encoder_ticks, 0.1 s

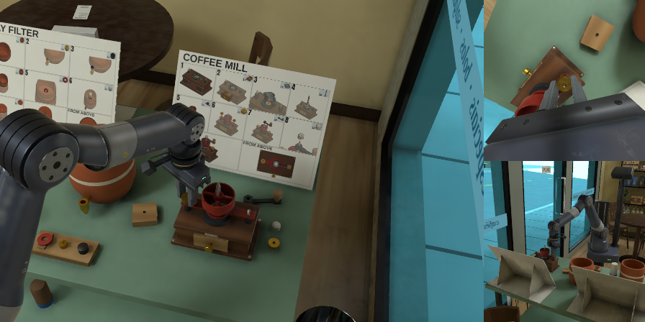R joints 43 42 69 0 69 5, 442 -359 116, 0 0 -100, 75 66 0, 27. Torso joints 426. Base. Camera -310 -381 995, 70 -9 -71, -9 -100 4
2540,2528,2836,2049,2828,2108,27,426,0,0,2048

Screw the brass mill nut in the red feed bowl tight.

2540,2530,2835,2049,2828,2403,14,426,0,0,2048
